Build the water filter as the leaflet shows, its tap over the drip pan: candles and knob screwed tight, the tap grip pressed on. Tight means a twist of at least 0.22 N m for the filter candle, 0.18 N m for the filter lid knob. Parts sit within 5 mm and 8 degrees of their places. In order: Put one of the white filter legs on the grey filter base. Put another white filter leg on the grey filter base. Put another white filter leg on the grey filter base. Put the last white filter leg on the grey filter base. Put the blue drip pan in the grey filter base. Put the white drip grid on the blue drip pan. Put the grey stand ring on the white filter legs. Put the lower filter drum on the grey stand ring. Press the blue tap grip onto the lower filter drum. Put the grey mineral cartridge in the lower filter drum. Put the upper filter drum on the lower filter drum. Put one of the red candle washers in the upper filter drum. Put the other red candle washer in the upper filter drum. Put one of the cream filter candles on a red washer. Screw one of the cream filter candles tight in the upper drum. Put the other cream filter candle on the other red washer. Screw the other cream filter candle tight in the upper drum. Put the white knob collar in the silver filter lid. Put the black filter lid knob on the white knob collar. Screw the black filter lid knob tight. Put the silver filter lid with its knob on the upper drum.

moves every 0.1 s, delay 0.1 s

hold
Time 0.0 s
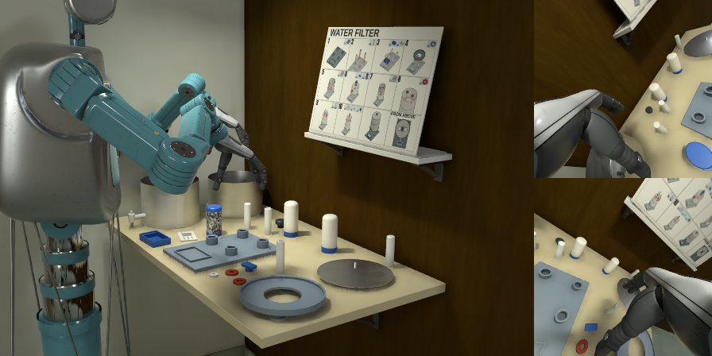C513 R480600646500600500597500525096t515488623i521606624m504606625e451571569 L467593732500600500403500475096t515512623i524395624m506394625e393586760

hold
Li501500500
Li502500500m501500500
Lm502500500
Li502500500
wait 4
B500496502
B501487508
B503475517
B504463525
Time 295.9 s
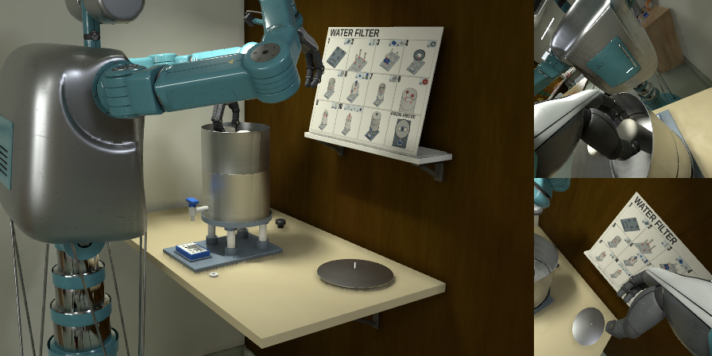C513 R519533629500600500573500568047t515516625i524577625m506578625e501521550 L470570688501600500558500581040t515482625i524426625m506427625e421531722

L500500500500461500500i500498500
L500500500500452500500
L500500501499450500500m500499500e460499531
L500500500499450499500
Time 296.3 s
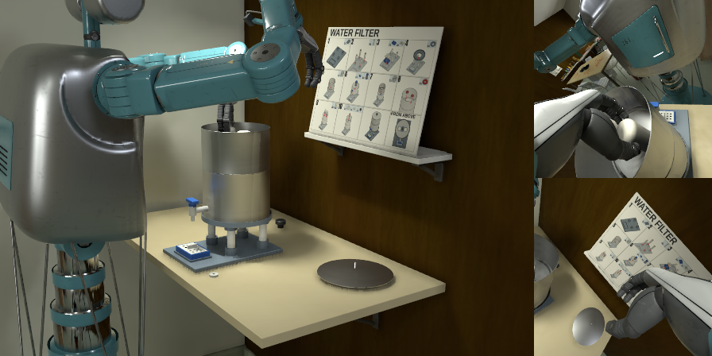C513 R519532629500600500573500568047t515516625i524577625m506578625e501521550 L470570688500600501507499600046t515484625i524424625m506423625e411532731

L500500500499450499500i500499500
L500500500499450499500
L500499500499451499500e471480512
L500499499499452499500
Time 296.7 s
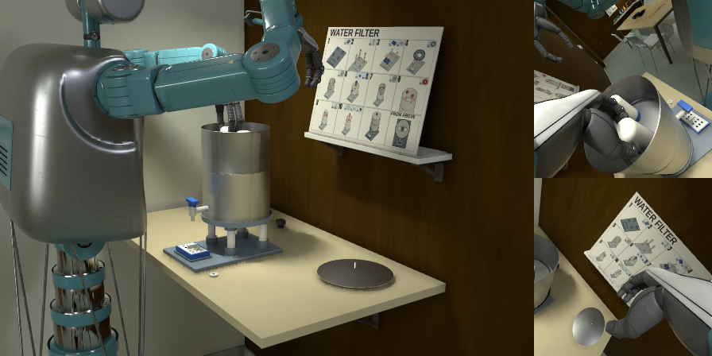C513 R519533629500600500573500568047t515516625i524577625m506578625e501521550 L470571689500600501438499578047t515484625i524423625m506423625e396529740

L500499499499454499500t500499500
L500500499499455500500e498488499
L500500500499455500500
L501499500500454499500
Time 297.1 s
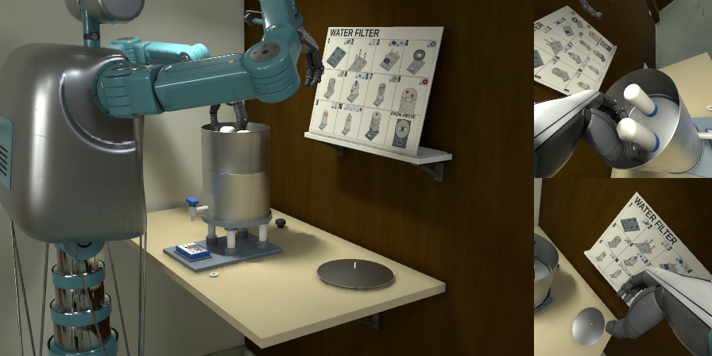C513 R519532629500600500573500568047t515516625i524577625m506578625e501521550 L470571688499600500403499523046t515484625i524423625m506423625e391520742

L501499500500452499500
L501499499500450500500
L501500500500450500500e538488474
L500500500501463499500
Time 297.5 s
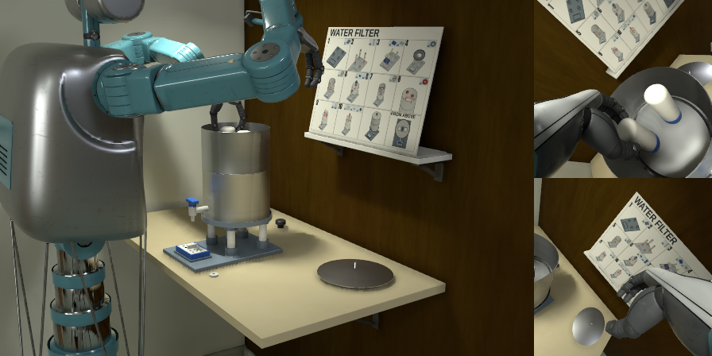C513 R519533629500600500573501568047t515516625i524577625m506578625e501521550 L470570688500600500411500454046t515484625i524423625m506423625e401516736

L499500500501482500500
L499500500
hold
Lt500499500m501501500
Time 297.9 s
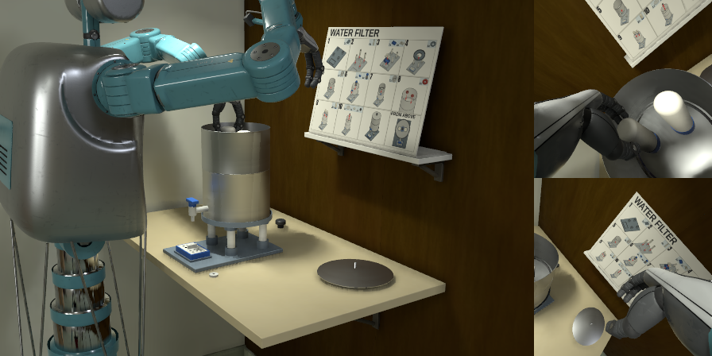C513 R519532629500600500573500568047t515516625i524577625m506578625e501521550 L470570688500600500426501433046t515484625i524423625m506423625e408514730

Lt500495500i500504500m501505500
hold
Lt500495500i500504500m500505500
Lt499500500i500504501m499500500
